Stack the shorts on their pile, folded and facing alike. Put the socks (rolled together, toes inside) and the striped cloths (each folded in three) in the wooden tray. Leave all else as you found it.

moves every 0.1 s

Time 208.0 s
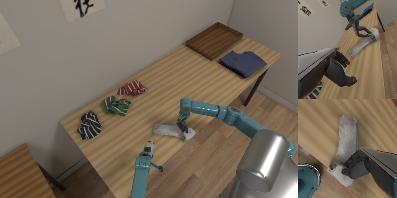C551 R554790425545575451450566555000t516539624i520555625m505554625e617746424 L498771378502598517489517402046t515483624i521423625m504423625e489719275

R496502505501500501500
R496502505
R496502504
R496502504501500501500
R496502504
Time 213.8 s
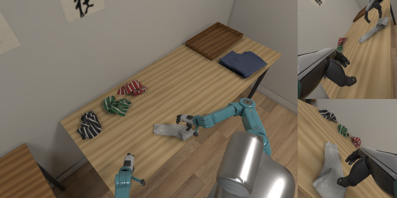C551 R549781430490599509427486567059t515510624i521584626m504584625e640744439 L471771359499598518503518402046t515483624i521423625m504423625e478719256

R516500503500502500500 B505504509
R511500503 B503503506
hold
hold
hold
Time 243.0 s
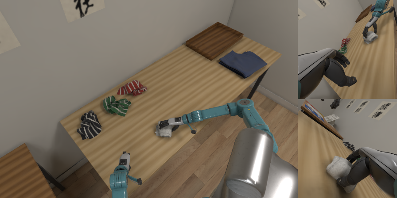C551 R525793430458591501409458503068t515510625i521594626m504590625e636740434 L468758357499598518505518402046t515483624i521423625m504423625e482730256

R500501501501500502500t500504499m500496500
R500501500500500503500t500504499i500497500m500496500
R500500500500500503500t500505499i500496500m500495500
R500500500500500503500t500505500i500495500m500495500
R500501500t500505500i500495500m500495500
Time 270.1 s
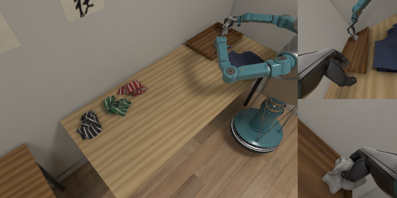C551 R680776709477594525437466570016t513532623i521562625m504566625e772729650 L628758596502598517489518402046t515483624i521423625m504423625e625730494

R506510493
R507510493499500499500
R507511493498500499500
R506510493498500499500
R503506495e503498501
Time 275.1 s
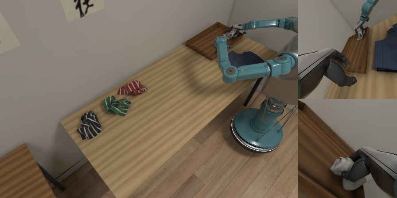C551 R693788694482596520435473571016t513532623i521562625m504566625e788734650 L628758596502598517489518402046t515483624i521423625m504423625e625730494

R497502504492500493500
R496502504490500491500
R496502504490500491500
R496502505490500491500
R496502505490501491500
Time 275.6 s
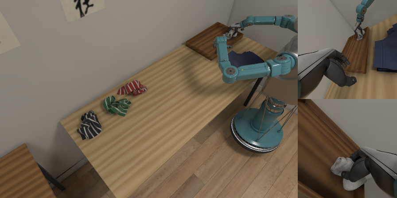C551 R692790696496600504433495574016t513532623i521562625m504565625e778730650 L628758596502598517489517402046t515483624i521423625m504423625e625730494

R495502505490501491500t503509498
R495502505490500491500
R495502505490500491500
R495502506490500491500i500493498m500497499
R496502505491500492500t502510497
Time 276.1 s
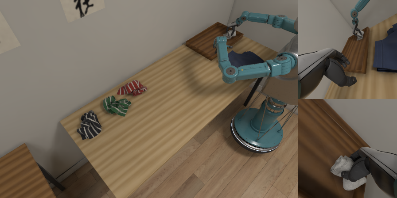C551 R690791698513598485434520573016t514532624i521561625m504565624e759728646 L628758596502598517489517402046t515483624i521423625m504423625e625730494

R497501503494500494500
R500502501497500496500i500494499e461494478
Rt502509498m500498500
R502500501
Re499499499
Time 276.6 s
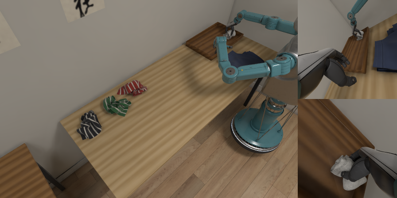C551 R689791698518596479435528571016t514532624i521561625m504565625e744726638 L628758596502598517489517402046t515483624i521423625m504423625e625730494

Rt502508498i499495499
Rt502506499i499496499
Rt502504499i500497499
Rm500499500
Rt501504499i500498499
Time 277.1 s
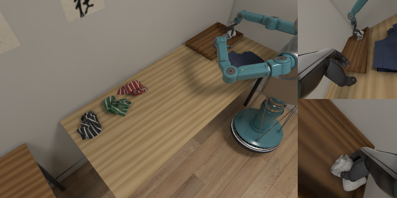C551 R690791698519596479435528571017t514530624i521561625m504565625e743725637 L628758596502598517489518402046t515483624i521423625m504423625e625730494

R499499501t501504499i500498500e507501504
R499499501502500501500t501501499i500501500m501500500e522503514
R501500500503500502500t501497500i500505500m500503500e532503518
R502499499503500503500t501494500i500507500m500505500
R502500498502500503500t501496500m499503500
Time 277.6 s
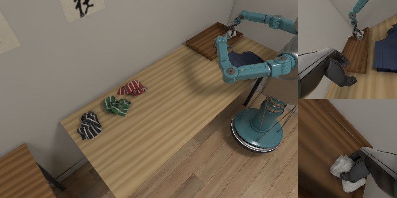C551 R690791698516597483435523572028t515526625i521568626m504569625e753726643 L628758596502598518489518402046t515483624i521423625m504423625e625730494

R500500498502500503500t500493500i500508500m500506500
R500500499503500503500i500503500m500503500
R501499499503500503500t500493500i500506500m500506500
R501499499503500503500t500498500i500502500m500502500
R501499499503500503500t500494500i500507500m500506500
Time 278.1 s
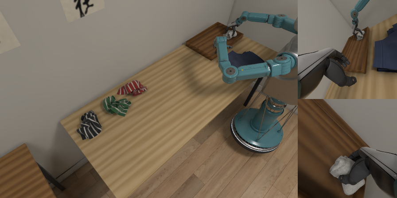C551 R690791697511599488434516573041t515518624i521575626m504575625e761727647 L628758596502598517489518402046t515483624i521423625m504423625e625730494

R501500499502500502500t500498500i500503500m500503500
R501499499502500502500t500493500i500507500m500507500
R500499499502500502500t500497500i500502500m500503500
R501499500502500502500t500493500i500507500m500507500
R501499500502500502500t500497500i500502500m500502500
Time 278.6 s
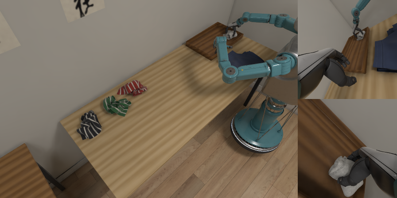C551 R690790697507599492433510574057t515511625i522583626m504583625e766727649 L628758596502598517489518402046t515483624i521423625m504423625e625730494

R501499500502500502500t500493500i500507500m500507500
R500499499502500502500t500497500i500503500m500503500
R500499499503500502500t500492500i500508500m500508500
R501499499503500502500t501496500i500504500m500503500
R501499500502500502500t501492500i499508500m500508500
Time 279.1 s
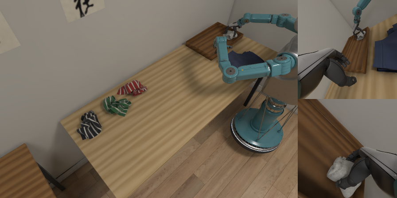C551 R690790697503600497433504574072t515503625i522591626m504590625e770727650 L628758596502598517489518402046t515483624i521423625m504423625e625730494

R500499500502500502500t500496500i499504500m500504500
R500499500502500502500t500491500i500508500m500509500
R501495499503500503500i500506500m500507500
R501487498504500503500
R502480498504500504500
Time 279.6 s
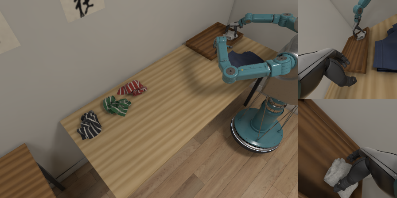C551 R691787697499600502433498574091t515494625i521600626m504600626e774727651 L628758596502598517489518402046t515483624i521423625m504423625e625730494

R502478498504500504500
R502478498504500504500
R502478497504500503500
R503477494504500503500
R504474487504500504500e518490502
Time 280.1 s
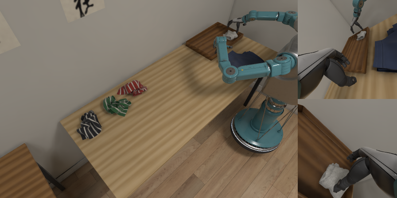C551 R692774695491599510434487574092t515493625i521600626m504600626e782723652 L628758596502598517489518402046t515483624i521423625m504423625e625730494

R505472481504500504500e519488502
R506472478504500504500e518489501
R504478482503500503500
R502488491
hold
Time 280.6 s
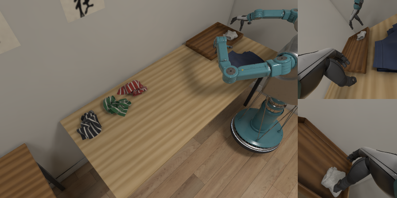C551 R694763687486598515435479573092t515493625i521600626m504600626e790719653 L628758596502598518489518402046t515483624i521423625m504423625e625730494

hold
hold
hold
B500503500
R500500500 B499507499
B499513498
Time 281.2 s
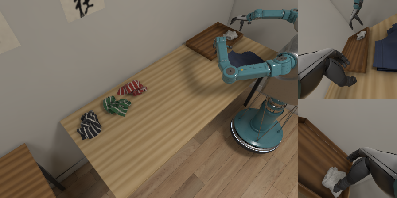C551 R693763686486598515435480573092t515493625i521600626m504600626e789719652 L627758596502598517489517402046t515483624i521423625m504423625e624730493

B499518498
B498524497
B497529496
B497534496
B497539495
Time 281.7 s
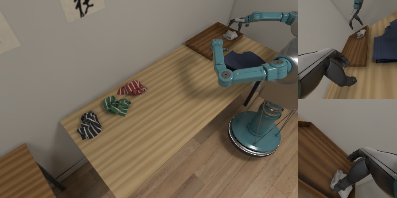C551 R686763677486598515435479574092t515493625i521600626m504600626e781719641 L619758587502598517488517402046t515483624i521423625m504423625e615730485

B497543494
B497547494
B496551494
B496555493
B496559492
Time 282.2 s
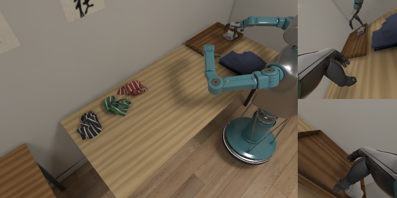C551 R671763659487598516437480575092t515493625i521600626m504600626e765719621 L602758570502598517486517403046t515483624i521423625m504423625e595730469

B495562492
B495564492
B495567491
B495569491
B495570491
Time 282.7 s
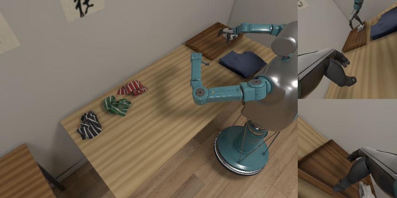C551 R650763635487598516440480577092t515493625i521600626m504600626e744719594 L579758549503598517482517403046t515483624i521423625m504423625e569730448

B495571491
B495572490
B494573490
B494573491
B495572491
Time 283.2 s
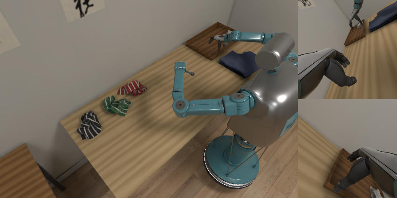C551 R627763610488598516443479579092t515493625i521600626m504600626e719719565 L552758526504598517479518404046t515483624i521423625m504423625e539730425

B495571491
B495570491
B495568491
B495566491
B495564492
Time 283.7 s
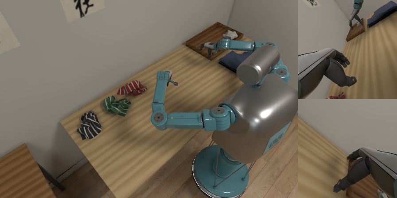C551 R604763586488598517445479581092t515493625i521600626m504600626e694719539 L526758506504598517476518405046t515483624i521423625m504423625e509730405

B495561492
B496557492
B496554493
B496550494
B496546494
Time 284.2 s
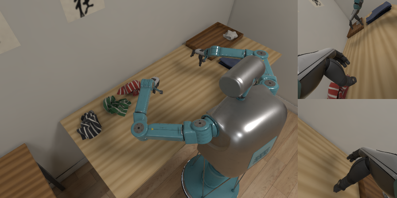C551 R584763568489598517448480583092t515493625i521600626m504600626e673719518 L504758489505598517473518405046t515483624i521423625m504423625e484730389

B497541495
B497537495
B498532496
B498527496
B498521497
